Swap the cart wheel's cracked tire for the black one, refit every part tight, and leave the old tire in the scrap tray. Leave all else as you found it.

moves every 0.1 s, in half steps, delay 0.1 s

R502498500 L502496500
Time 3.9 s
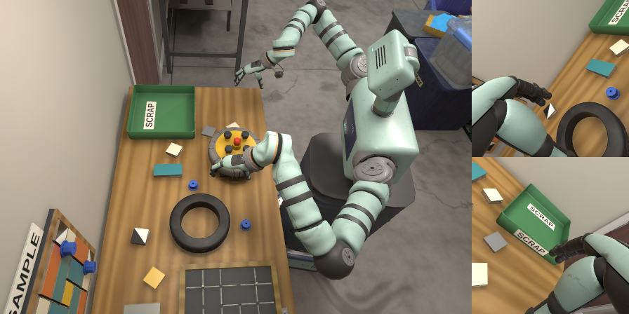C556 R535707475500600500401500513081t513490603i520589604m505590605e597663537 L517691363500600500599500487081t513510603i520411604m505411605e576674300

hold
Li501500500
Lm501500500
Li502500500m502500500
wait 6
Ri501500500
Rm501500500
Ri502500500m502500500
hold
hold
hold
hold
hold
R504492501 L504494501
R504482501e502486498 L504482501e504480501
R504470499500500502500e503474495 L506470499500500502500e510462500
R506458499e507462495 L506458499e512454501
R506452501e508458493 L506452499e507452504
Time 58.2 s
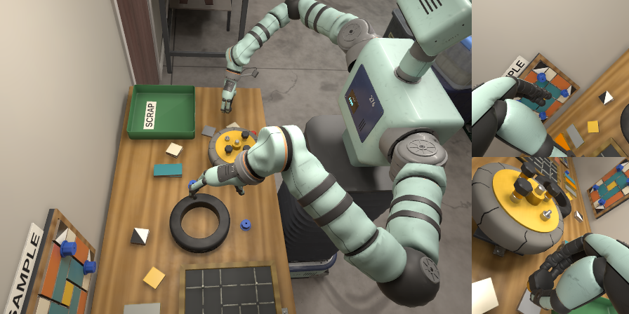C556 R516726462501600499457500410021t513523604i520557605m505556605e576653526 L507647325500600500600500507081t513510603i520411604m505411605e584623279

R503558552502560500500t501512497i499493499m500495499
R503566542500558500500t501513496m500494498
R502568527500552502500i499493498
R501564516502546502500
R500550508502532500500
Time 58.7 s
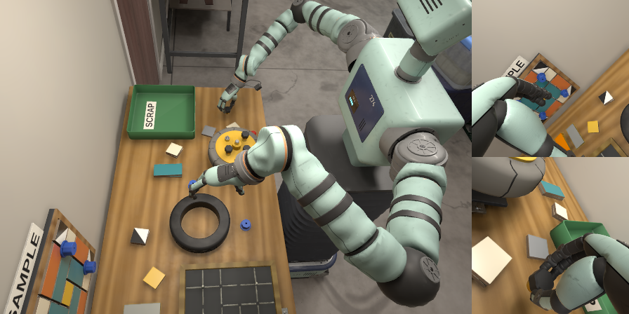C556 R517744475501600499416500445021t513523604i520557606m505556605e583660528 L507647326500600500600500507081t513510603i520411604m505411605e584623279

R502536502502516500500
R502528498502506502500
R502524498t500508498i499495499m500497499
R500512498t500503500i500498500m500499500
Rt500499500i500501500m500501500
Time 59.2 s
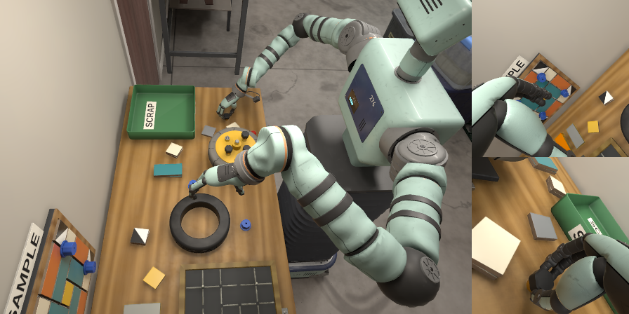C556 R517755476500600499409500459021t513523604i520557605m505556605e587672525 L507647325500600500600500507081t513510603i520411604m505411605e584623279

R502498500502498500500t500499500i500501500m500501500
Rt500499500i500502500m500502500
Rt500498500i500503500m500503500
Rt500495500i500505500m500507500
hold
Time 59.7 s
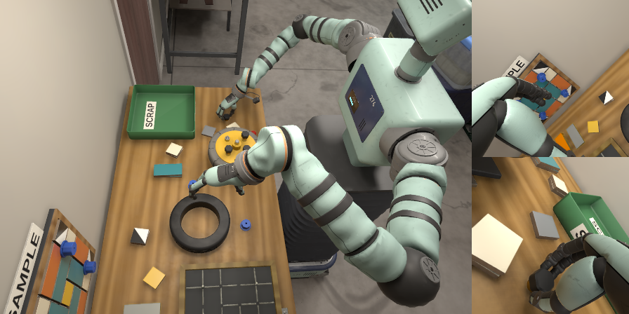C556 R517755476500600500409500458026t512520604i520560605m505558605e587673525 L507647325500600500600500507081t513510603i520411604m505411605e584623279

Ri500502500m500503500
R502494498
R502484498
R502472500t501501500
R500460498500504500500i500499500m500499500
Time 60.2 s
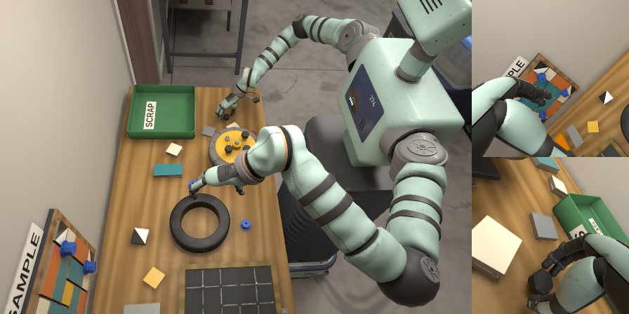C556 R516754476500600500409500458035t512516604i520563605m505563605e587672525 L507647325500600500600500507081t513510603i520411604m505411605e584623279

R502450492498510500500
R504436474500518500500i500499500
R504424454500526500500
R504424433500530500500
R503428419500532500500
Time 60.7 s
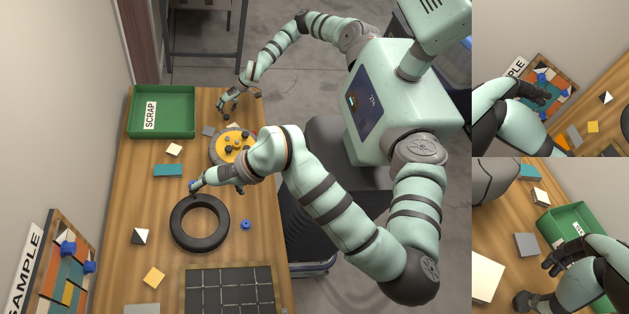C556 R517739471500600500404500471033t513517604i520562605m505563605e588669527 L507647326500600500600500507081t513510603i520411604m505411605e584623279

R501434410500532500500
R502442406500532500500
R504448405502532500500
R505452403502532500500
R503458398500532500500e433544392
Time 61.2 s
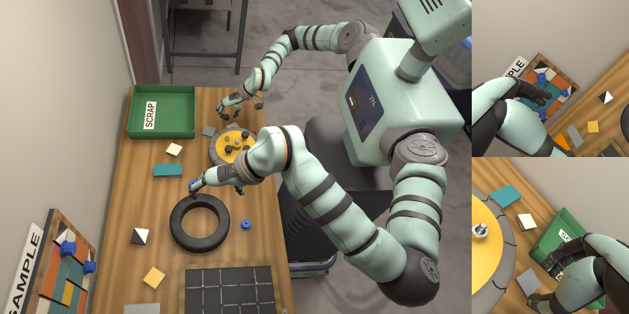C556 R517722446500600499400500501033t513517604i520562605m505562605e575681513 L507647325501600500600499507081t513510603i520411604m505411605e584623279

R504464396500532500500
R505472399502532500500
R505480403502530500500
R503496419502526502500
R504512444502520502500e498516424
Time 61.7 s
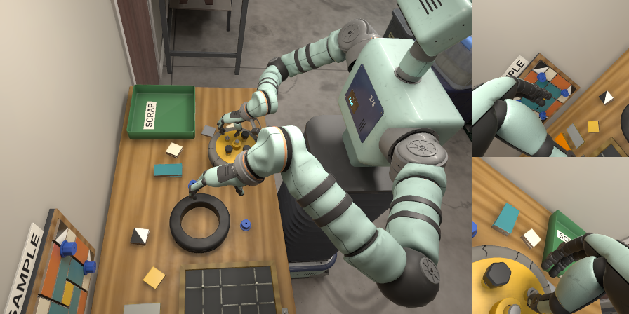C556 R517714417501600500405501531033t513517604i520562605m505562605e562693478 L507647325500600500600500507081t513510603i520411604m505411605e584623279

R504522472500510502500
R503528497
R503528505498502500500
R501522504t500502500i500497500m500497500
R502510502500498500500t500504500i500495500m500495500
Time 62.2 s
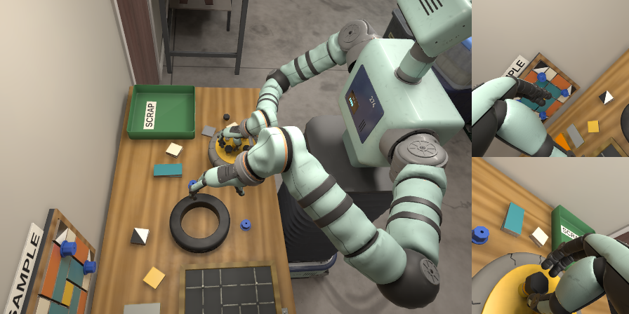C556 R518721409500600500409500540033t513517604i520562605m505562605e562695469 L507647325500600500600500507081t513510603i520411604m505411605e584623279

Ri500495500m500495500
Rt500504500i500495500m500495500
Rt500503500i500495500m500495500
Rt500504500i500500499m500499499
Rt500505499i499496499m500496498
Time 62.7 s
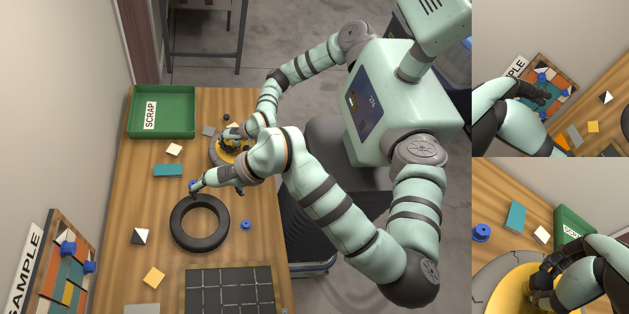C556 R518722409500600500408500540023t513521604i520557606m505557606e561695470 L507647325500600500600500507081t513510603i520411604m505411605e584623279

R504498501500492500500t501512497i499493498m500493497
R502498502500454500500t501518494i499489497m500490496
R502498502498412500500
R501498504498394500500t501517495m500490497
R501496504498390500500
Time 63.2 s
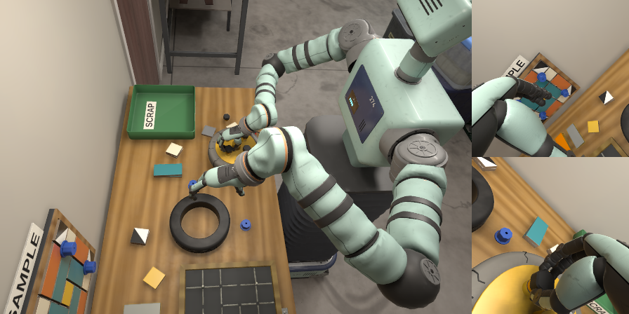C556 R518723409500600500400500496021t513523604i521556605m505556605e557687481 L507647325500600500600500507081t513510603i520411604m505411605e584623279

R502496502500390500500
R503498503500390498500
R503498503498388498500
R502498502498390498500
R500498502498392500500
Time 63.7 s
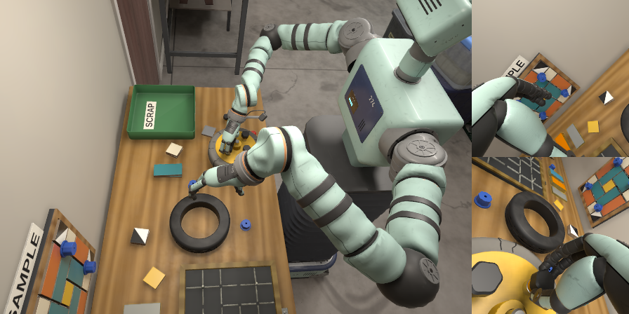C556 R518723409500600502455502411020t514523604i521556605m505556605e553668498 L507647325500600500600500507081t513510603i520411604m505411605e584623279

R500498502498392500500
R500496502498390498500
R500496500498390498500
R502496500498390498500
R502496500498390498500
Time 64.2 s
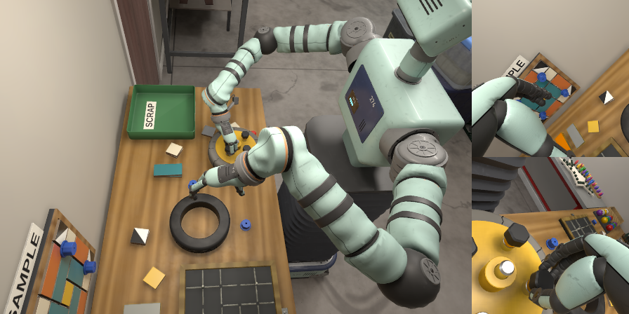C556 R517722409500600501553501415020t514523604i521556605m505556605e546665487 L507647325500600500600500507081t513510603i520411604m505411605e584623279

R502496500500390500500
R504496499500390500500
R504496501502390500500
R504496501502392500500
R504496501500402500500
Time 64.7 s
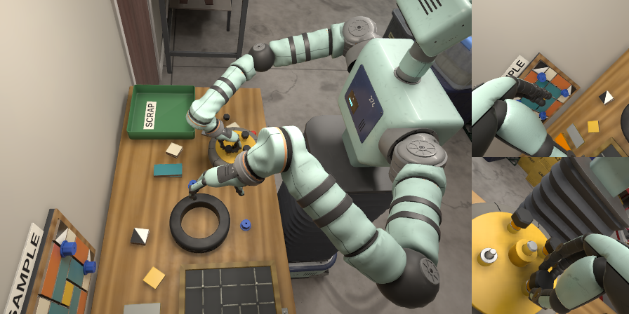C556 R517722409500600500600500504020t514523604i521556605m505555605e540662460 L507647325500600500600500507081t513510603i520411604m505411605e584623279

R504496501500418500500t499513496i498492498m500493497
R502496500502452502500t499504499i499497499m500498499
Rt500499500i500501500m500501500
R504496501500498500500t500498500i500501500m500501500
R502498502500506500500t500498500i500501500m500501500
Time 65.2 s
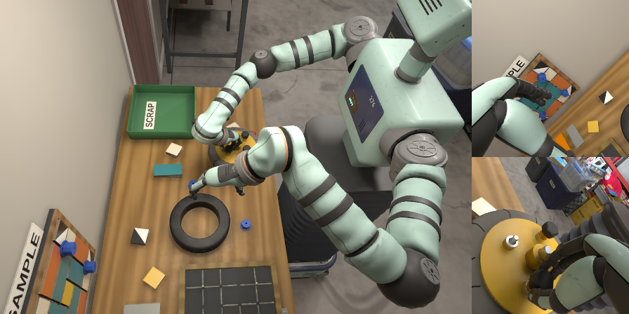C556 R517722409500600500587500550023t515521604i521558605m505557606e541661450 L507647325500600500600500507081t513510603i520411604m505411605e584623279

R502498502500544500500t499498500i500502500m500502500
R502496502500588500500t500497500i500503500m500504500
R501498504500606500500i500503500
R503498505500608500500t499498500i500501500e503510582
R503496505498610500500
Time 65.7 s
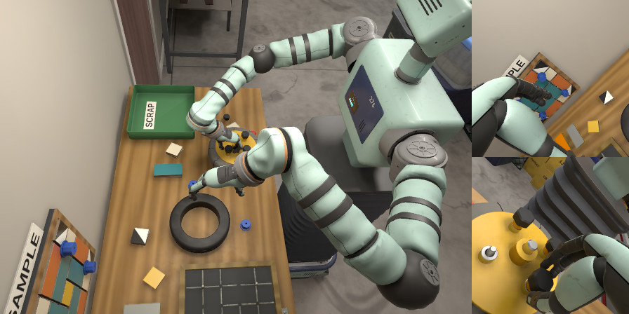C556 R517722409500600501599500487031t515518604i521561605m505561606e540662459 L507647325500600500600500507081t513510603i520411604m505411605e584623279

R501496504498610500500i499500500
R501498504500610500500t499499500
R503498503500610502500e527504594
R503498503498610502500
R503498503498608502500t499500500
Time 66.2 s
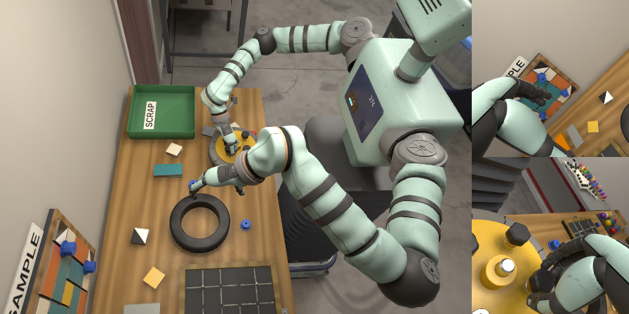C556 R517723409500600502538502408032t513517604i520561605m505562606e545665485 L507647325500600500600500507081t513510603i520411604m505411605e584623279

R503498503498606500500
R506496501498604500500e521506535
R506496499498604502500e527546516
R504498499500608502500
R502496498500610502500
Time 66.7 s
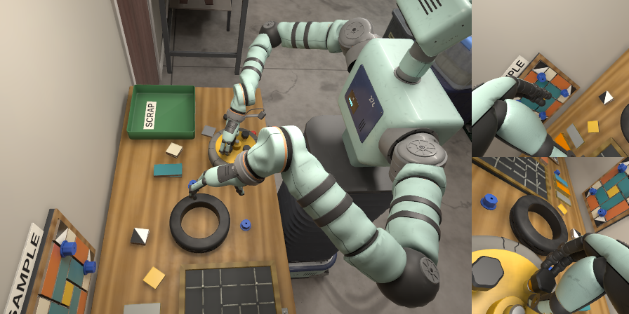C556 R518723410501600501442502419032t513517604i520561605m505562606e552666498 L507647325500600500600500507081t513510603i520411604m505411605e584623279

R500494500500610502500
R502496500502610502500
R504498501502610502500t500502500i500498500m501497499
R502498500502610502500t500505500i500495500m501494499
R502498500504604501500i500495500
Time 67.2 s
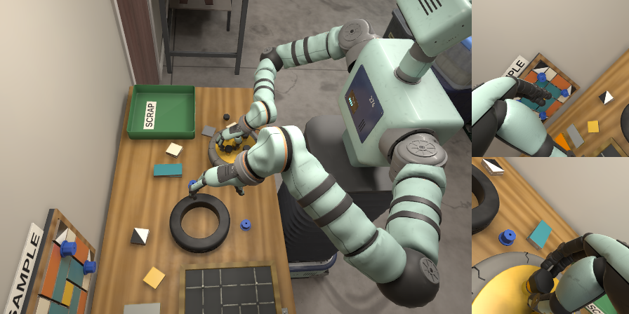C556 R518722409501600498401501511030t513518604i520560605m505560605e555683484 L507647325500600500600500507081t513510603i520411604m505411605e584623279

R504496499504566501500t500504500i500495500m500495500
Rt500499500i500495500m499500500
Rt501505499i499497499m499497499
R505498503502496500500t501512497i499494498m499493497
R503498503502460500500t502519495i498491497m500491497
